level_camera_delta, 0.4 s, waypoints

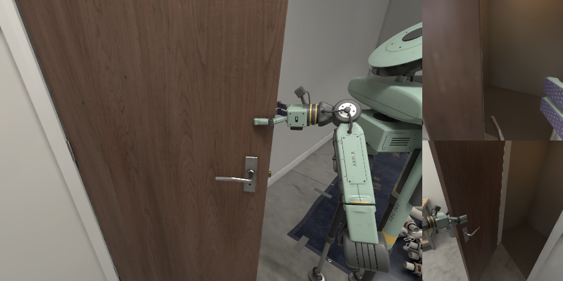R 156 244 672, -90 13 42, 43 -1 90, 120. Camera 1455, -1 45 89, 100 3 0

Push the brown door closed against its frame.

R491500626498509498500
